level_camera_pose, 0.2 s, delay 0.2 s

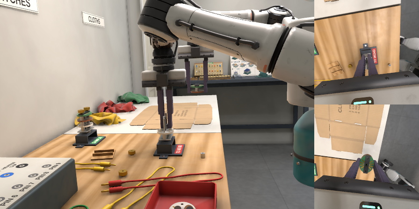R 143 142 1126, 0 100 0, 98 0 -18, 49. L 17 215 905, 0 100 0, 98 0 -18, 10. Base. Camera 294, -1 17 99, 100 6 0
R536536531500600500598500482049 L504554476500600500598500482010 B500500500

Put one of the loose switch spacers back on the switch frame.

R536536531500600500598500482045 L504554476500600500598500482028
